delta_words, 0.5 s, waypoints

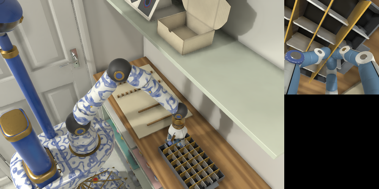R 165 1071 687, 5 100 -2, -51 4 86, 0, tips 0 -10 144, 6 3 143, -6 3 143. Base. Camera 1126, -1 72 70, 100 1 0

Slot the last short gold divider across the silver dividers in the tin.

R left 1 away 2 tipaway 0 open 6t500496500i502502500m498501500 B500500500
